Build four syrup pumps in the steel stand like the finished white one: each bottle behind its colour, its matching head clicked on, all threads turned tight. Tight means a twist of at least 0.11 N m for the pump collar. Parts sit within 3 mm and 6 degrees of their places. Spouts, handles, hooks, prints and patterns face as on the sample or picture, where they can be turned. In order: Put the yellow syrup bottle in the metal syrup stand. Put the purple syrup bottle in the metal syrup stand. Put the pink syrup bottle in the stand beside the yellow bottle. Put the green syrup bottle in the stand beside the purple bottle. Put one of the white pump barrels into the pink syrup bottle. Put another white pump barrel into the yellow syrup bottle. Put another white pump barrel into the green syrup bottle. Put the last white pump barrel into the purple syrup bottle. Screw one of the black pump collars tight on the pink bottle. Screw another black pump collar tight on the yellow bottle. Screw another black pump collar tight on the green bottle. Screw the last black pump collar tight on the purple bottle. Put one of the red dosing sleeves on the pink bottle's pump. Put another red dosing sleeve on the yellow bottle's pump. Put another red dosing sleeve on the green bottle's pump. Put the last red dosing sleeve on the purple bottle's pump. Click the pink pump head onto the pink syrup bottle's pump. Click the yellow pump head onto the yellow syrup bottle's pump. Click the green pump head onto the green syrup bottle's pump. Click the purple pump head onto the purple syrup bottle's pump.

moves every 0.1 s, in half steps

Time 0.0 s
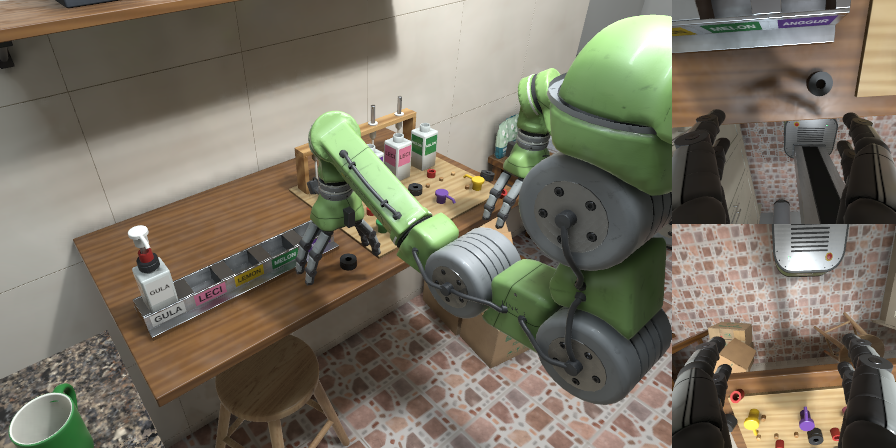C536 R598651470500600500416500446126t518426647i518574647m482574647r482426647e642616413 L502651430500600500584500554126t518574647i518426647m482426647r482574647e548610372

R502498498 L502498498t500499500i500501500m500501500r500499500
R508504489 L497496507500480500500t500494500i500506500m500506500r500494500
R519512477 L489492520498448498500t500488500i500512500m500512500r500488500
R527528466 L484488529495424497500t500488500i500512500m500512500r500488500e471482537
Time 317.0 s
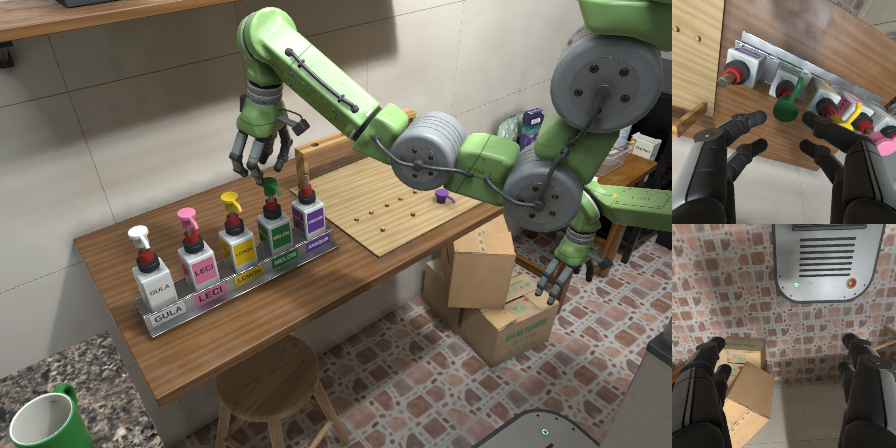C536 R643720483500600500416500446126t518426647i518574647m482574647r482426647e684622427 L466614454483598511449501414038t519527646i518473646m482473646r482527646e539588417

L564492535500510500500
L583500544500512500500
L594510549500516500500
L594518551500518500500
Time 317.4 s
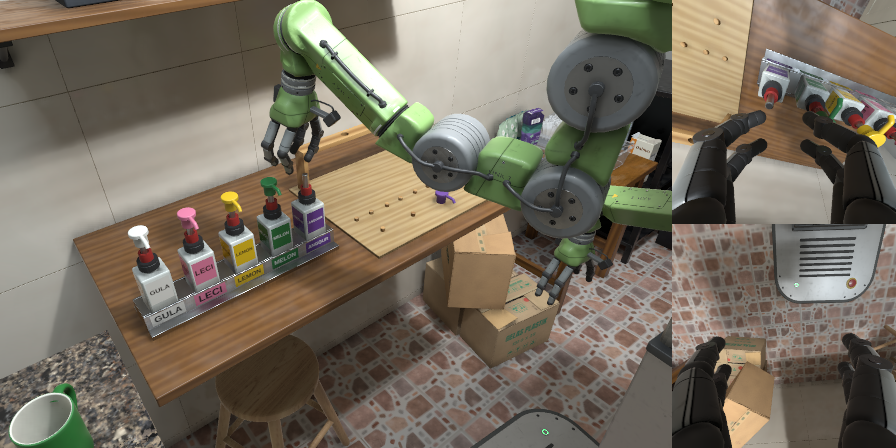C536 R643720483500600500416500446126t518426647i518574647m482574647r482426647e684622427 L482614463483598513441500419040t519528646i518472646m482472646r482528646e549591419

L592524551500520498500
L590528550500520498500
L590530548500520498500
Re500502500 L590532548500522498500e544520500
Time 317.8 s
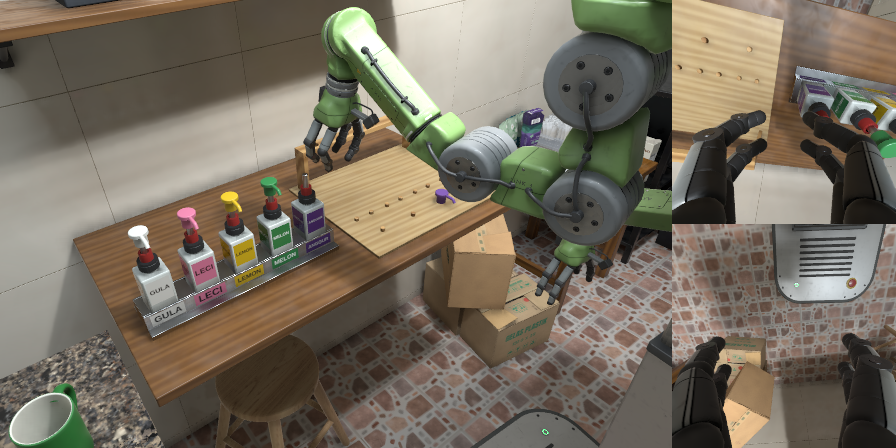C536 R643720483500600500416500446126t518426647i518574647m482574647r482426647e684622428 L502620474485598514430500428040t519528646i518472646m482472646r482528646e560597419

L588534548500524498500
L588534546500522500500
L588536546500522500500
L588536548500522498500
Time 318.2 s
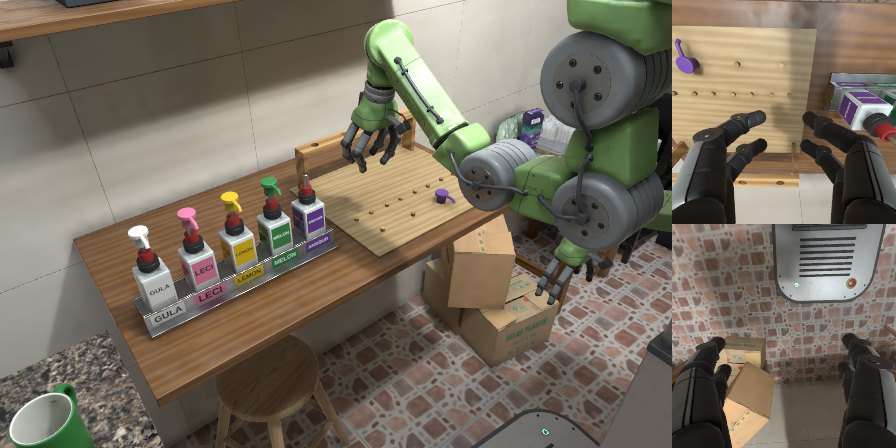C536 R643720483500600500416500446126t518426647i518574647m482574647r482426647e684623427 L520627484487598516419499441040t519528646i518472646m482472646r482528646e568602419

L588536548500522498500
L586536548500522498500
L586540546500522498500
L586540546502520500500
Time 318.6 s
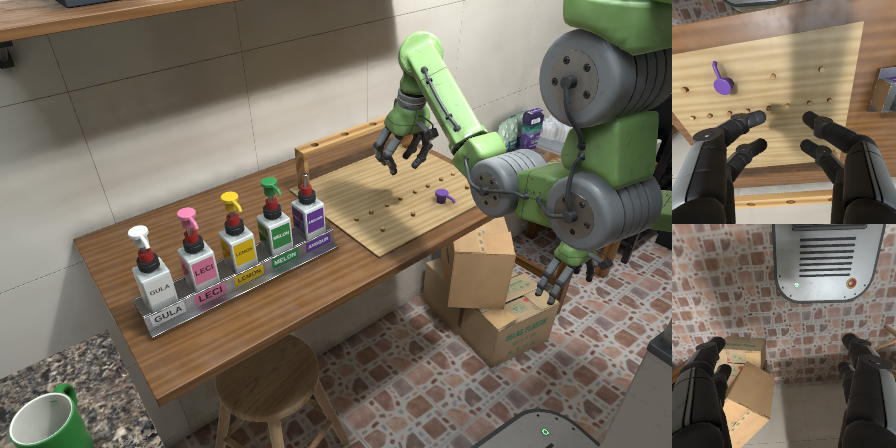C536 R643720483500600500416500446126t518426647i518574647m482574647r482426647e684623427 L538635495491598517411499455040t519528646i518472646m482472646r482528646e573607421

L585544544502518500500
L583544544500516500500
L576548539500514498500
L566550535502512498500
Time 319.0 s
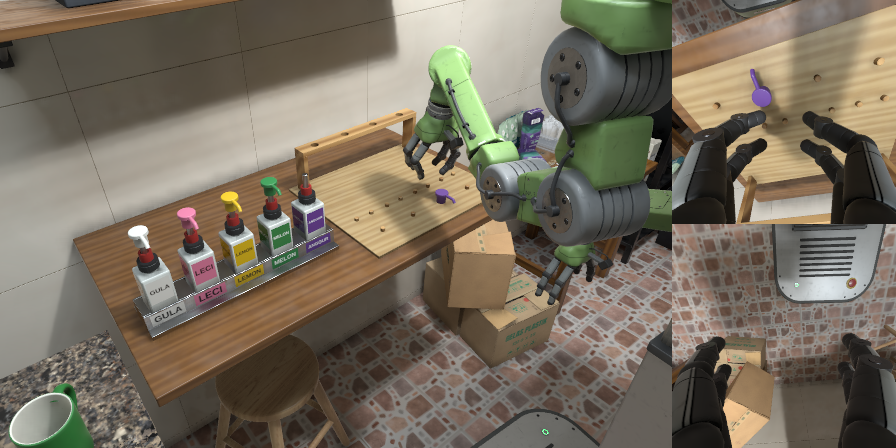C536 R643720483500600500416500446126t518426647i518574647m482574647r482426647e684623427 L556645505493598517406499466040t519528646i518472646m482472646r482528646e578612425

L544544524502508500500
L524534511
L508518503
L502506498
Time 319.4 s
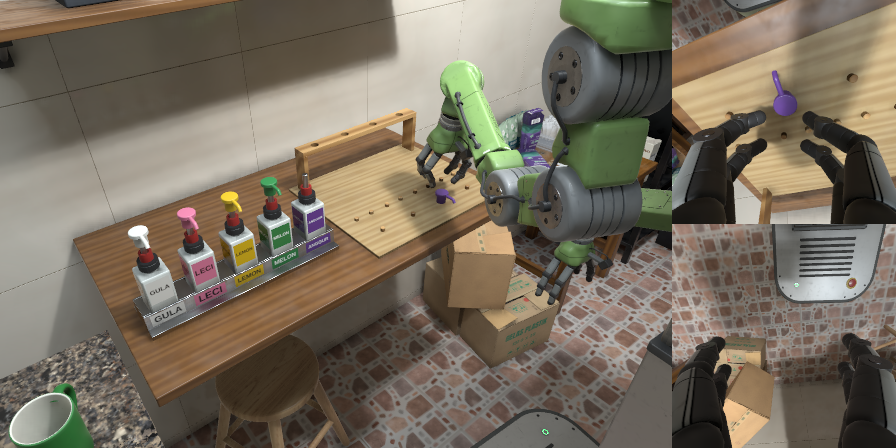C536 R643720483500600500416500446126t518426647i518574647m482574647r482426647e684623427 L562653509493598518405499469040t519528646i518472646m482472646r482528646e580615425

hold
hold
hold
hold
hold
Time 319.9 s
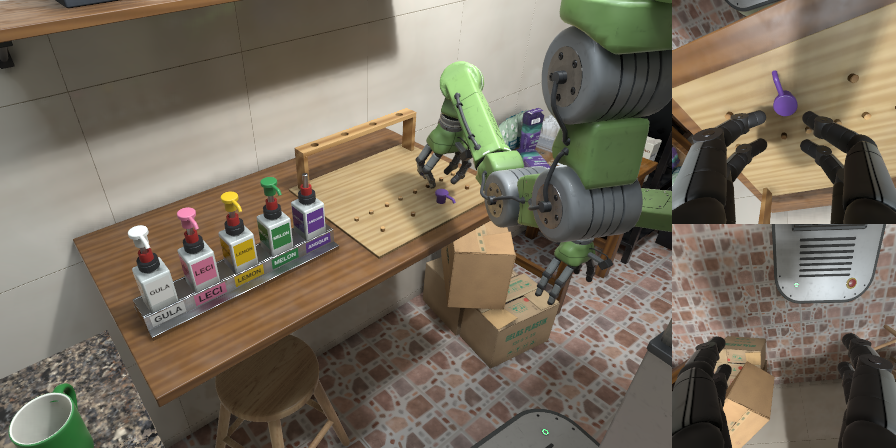C536 R643720483500600500416500446126t518426647i518574647m482574647r482426647e684623427 L562653509494598518405499469040t519528646i518472646m482472646r482528646e580615425

L497500496
hold
hold
hold
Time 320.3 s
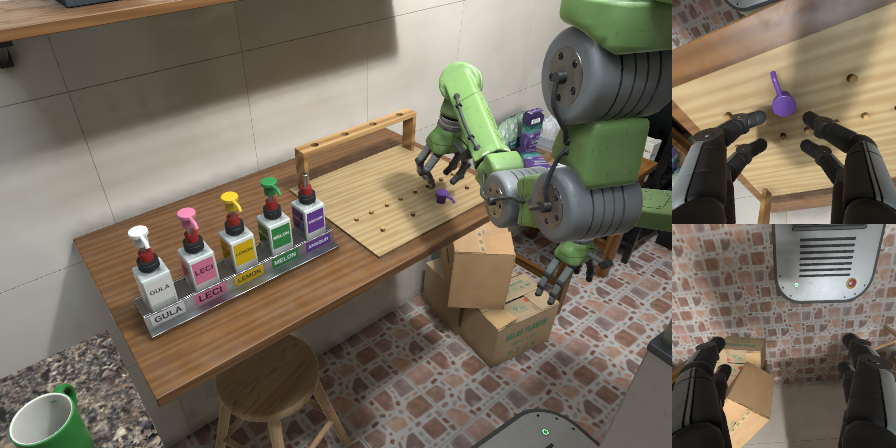C536 R643720483500600500416500446126t518426647i518574647m482574647r482426647e684623427 L562653508494598518405499469040t519528646i518472646m482472646r482528646e580616425

L502514498
L502528500500502498500
L502530500
L500524498
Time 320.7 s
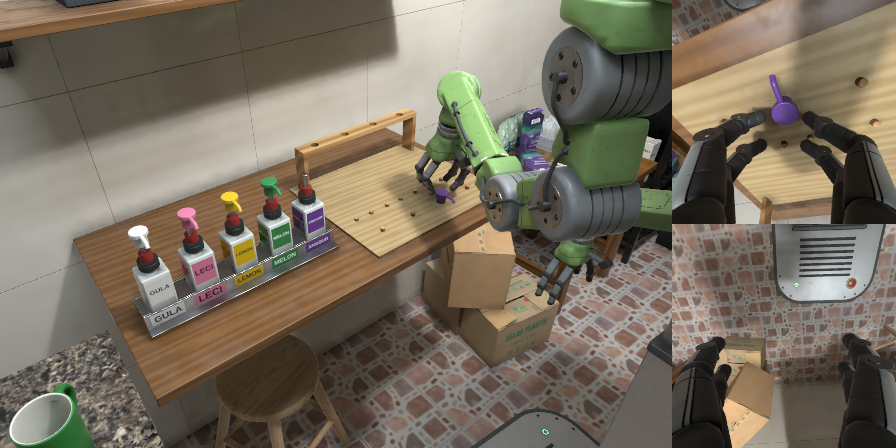C536 R643720483500600500416500446126t518426647i518574647m482574647r482426647e684623427 L562659509495598518405500470040t519528646i518472646m482472646r482528646e580617425

L502512498
hold
hold
Lt500498500i500502500m500502500r500498500
Lt500492500i500508500m500508500r500493500
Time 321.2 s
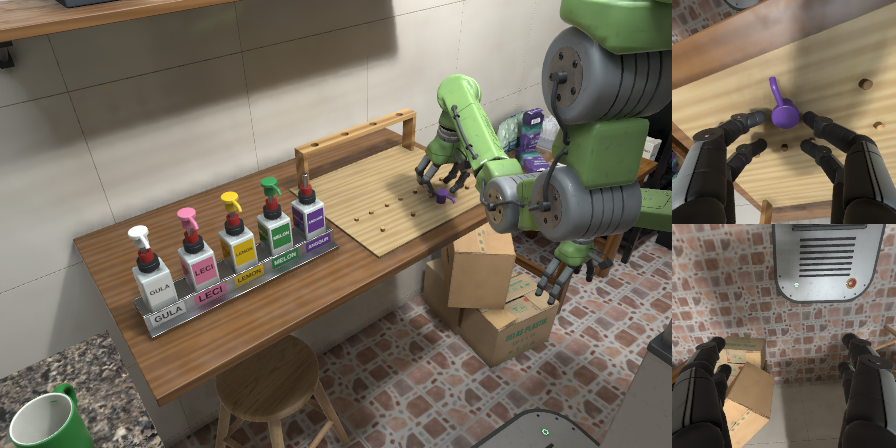C536 R643720483500600500416500446126t518426647i518574647m482574647r482426647e684623427 L562660509495598518405500470040t519528646i518472646m482472646r482528646e580618424

Lt500489500i500512500m500511500r500489500
Lt500490500i500511500m500511500r500489500
Lt500497499i500506498m500505499r500495499
Lt500483492i500525488m500522490r500478490
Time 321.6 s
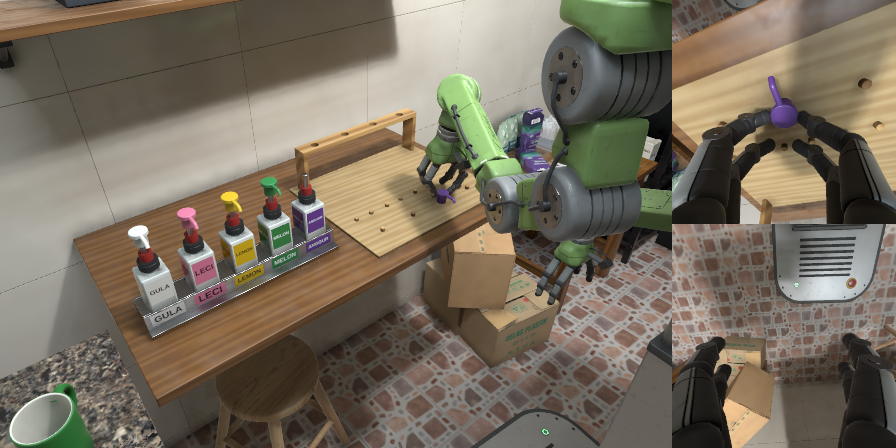C536 R643720483500600500416500446126t518426647i518574647m482574647r482426647e684623427 L562659508495598518405500470026t519521647i518479647m482483646r482517646e580618424

Lt500469483i500543473m500537476r500463476
Lt500463477i500548465m500541469r500459469
L500496498t499465478i500547467m500530477r500470477
L500480498t499462477i500550465m500532476r500468477
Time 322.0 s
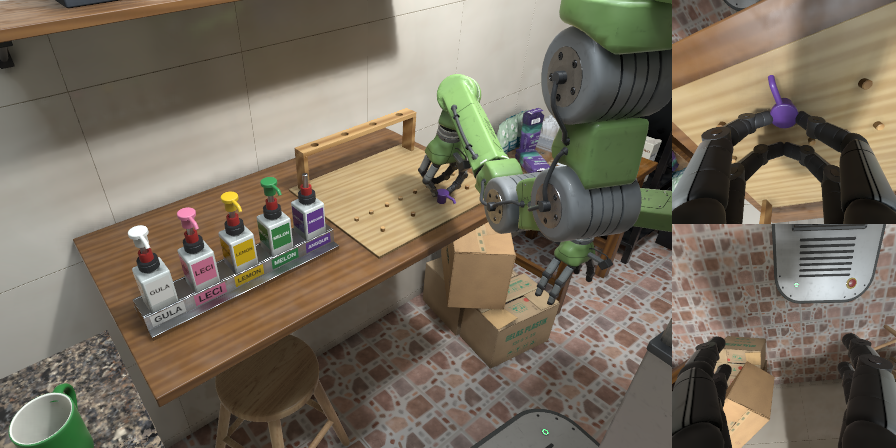C536 R643720483500600500416500446126t518426647i518574647m482574647r482426647e684623427 L562660509495598518405500470022t519519645i518480645m482496639r482505639e580618424

L497460496t500463479m500532477
L489446492
L473438484
L454434474
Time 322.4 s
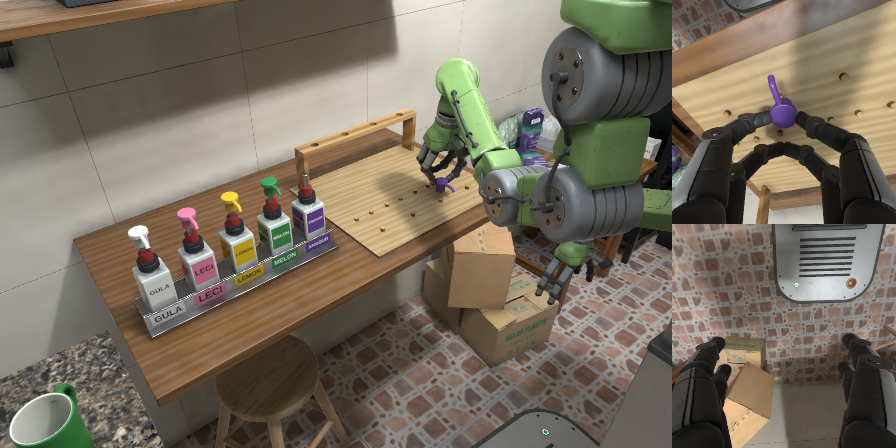C536 R643720483500600500416500446126t518426647i518574647m482574647r482426647e684623427 L560649507495598518405500470022t519518645i518480646m482496640r482505640e579614425

L437434467
L427438460
L421442457
L417446456
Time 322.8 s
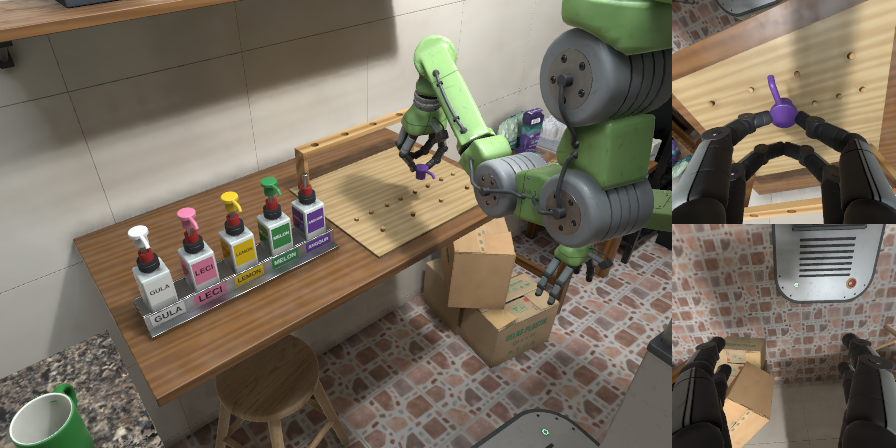C536 R643720483500600500416500446126t518426647i518574647m482574647r482426647e684623427 L545636499495598518405501470022t519518645i518480646m482496640r482505640e574608423

L417450456
L417454456
L414456454
L412458454
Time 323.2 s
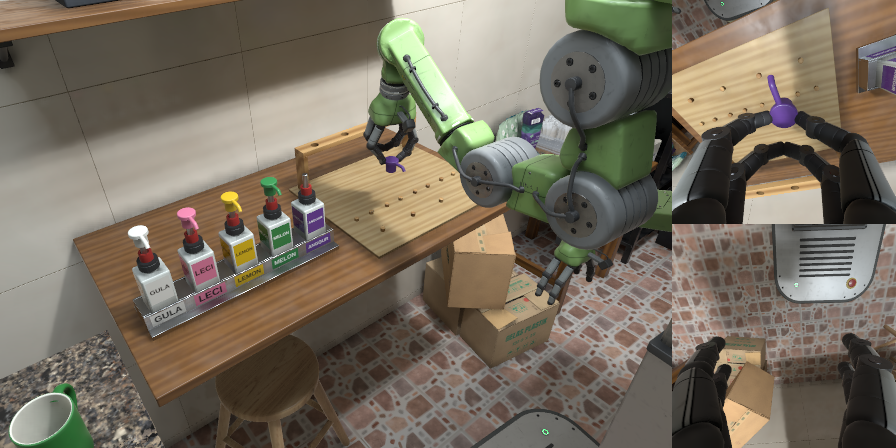C536 R643720483500600500416500446126t518426647i518574647m482574647r482426647e684623427 L527626490495598518405501470022t519518645i518480646m482496640r482505640e567600422

L412460452
L412462452
L410466452
L410470452
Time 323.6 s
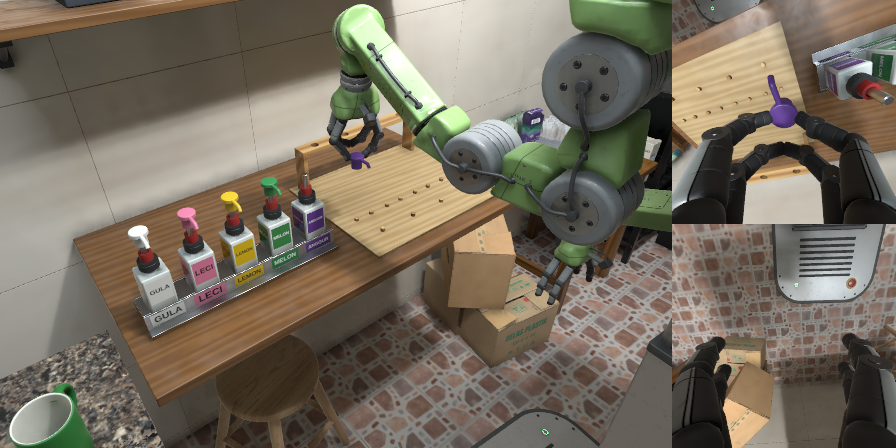C536 R643720483500600500416500446126t518426647i518574647m482574647r482426647e684623427 L507619480495598518405501470022t519518645i518480646m482496640r482505640e559593421

L410472452500498502500
L414474454
L423480459
L443490468
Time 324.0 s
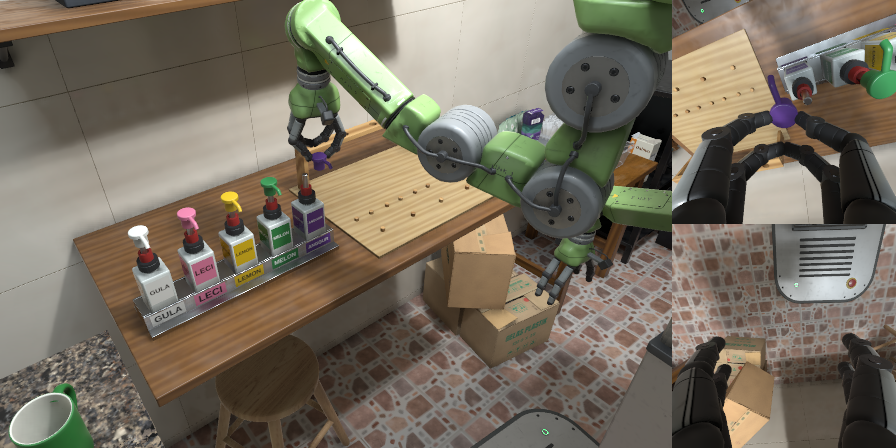C536 R643720483500600500416500446126t518426647i518574647m482574647r482426647e684623427 L489614471495598518405501470022t519518645i518480646m482496640r482505640e549587420

L465496479
L484498490
L497498496
hold
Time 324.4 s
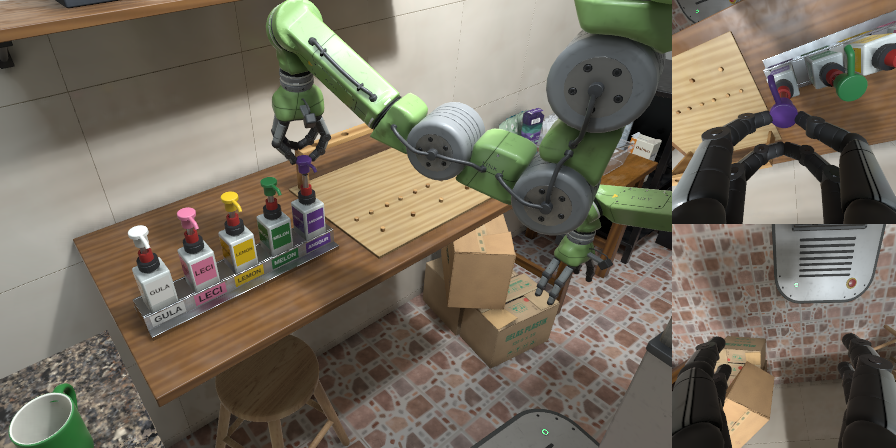C536 R643720483500600500416500446126t518426647i518574647m482574647r482426647e684623427 L483613468495598518405501469022t519518645i518480646m482496640r482505640e545586420

hold
hold
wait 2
L504498499
hold
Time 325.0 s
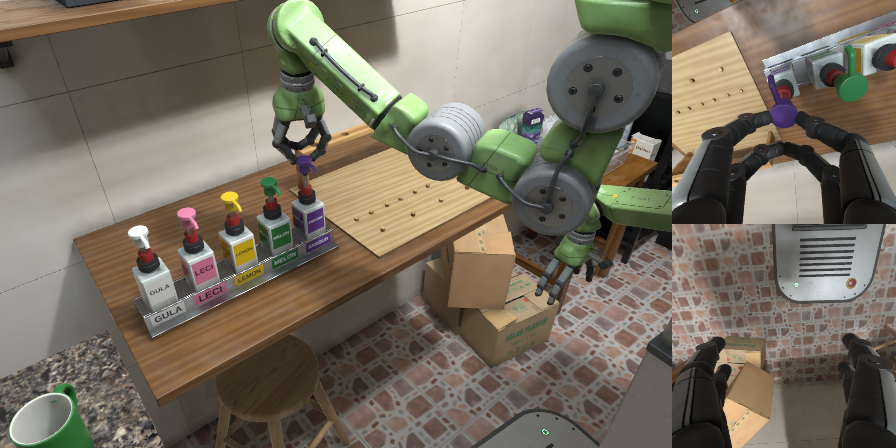C536 R643720483500600500416500446126t518426647i518574647m482574647r482426647e684623427 L484614468494598518405500469022t519518645i518480646m482496640r482505640e546586420

hold
hold
L502502502502498498500
L501504504
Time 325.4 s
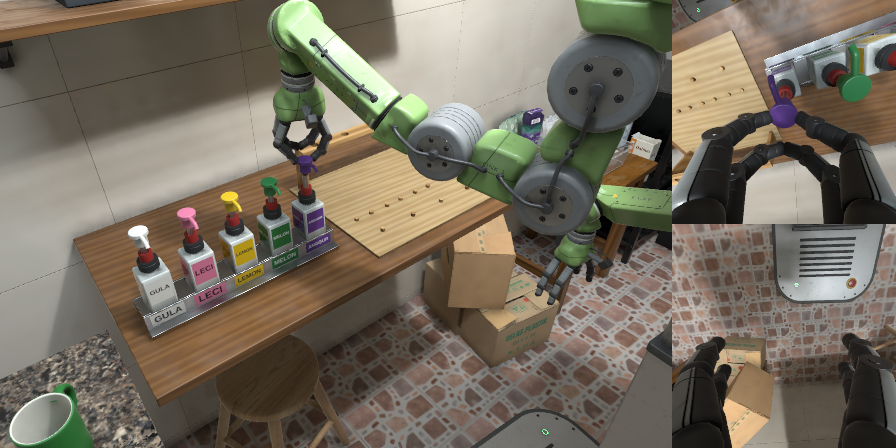C536 R643720483500600500416500446126t518426647i518574647m482574647r482426647e684623427 L484614468495598518405501469022t519518645i518480646m482496640r482505640e546586420

hold
L500500500
L502506498
L504512497500498500500
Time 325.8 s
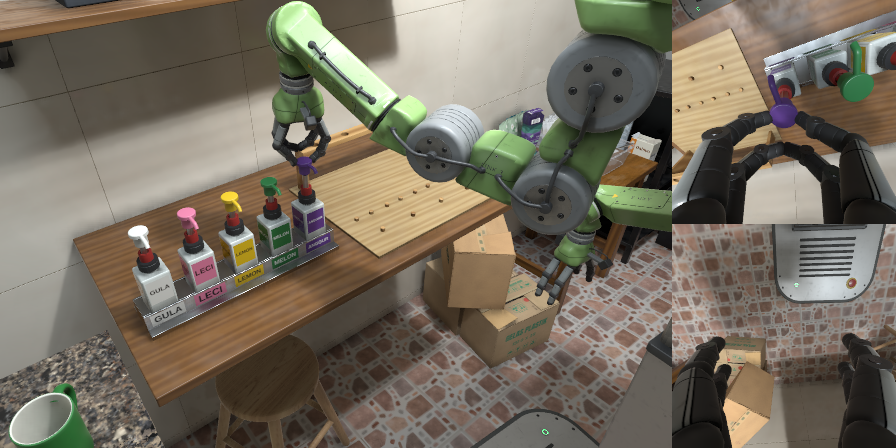C536 R643720483500600500416500446126t518426647i518574647m482574647r482426647e684623427 L483615469495598519405501469022t519518645i518480646m482496640r482505640e545587420

L504512497
L502510500
L502514500
L502520500
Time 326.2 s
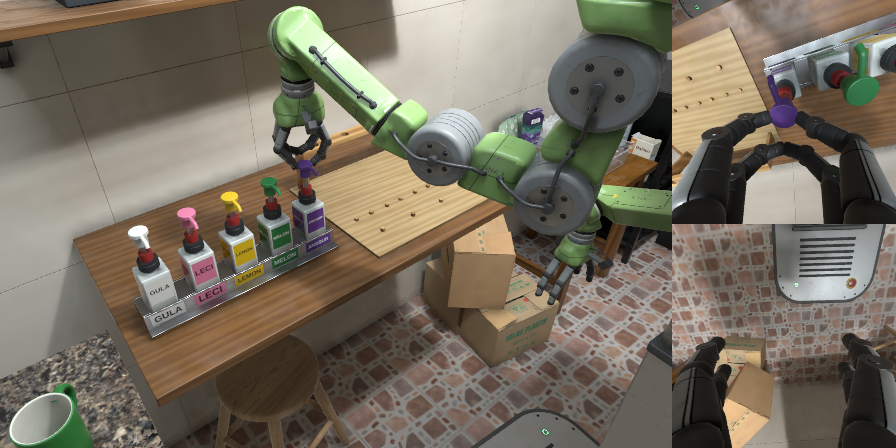C536 R643720483500600500416500446126t518426647i518574647m482574647r482426647e684623427 L484617469495598519405501468022t519518645i518480646m482496640r482505640e545589420

L502526500
L502530500
L504536499
L502542500
